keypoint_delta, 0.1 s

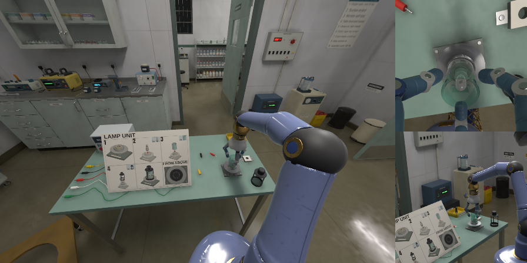R 198 544 495, 0 100 0, 81 0 -59, 52, tips 0 -35 146, 29 17 147, -29 17 146. Camera 1466, 0 59 81, 100 0 0

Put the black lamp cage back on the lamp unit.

R500500500495500504505500497t500498500i503501500m498502500
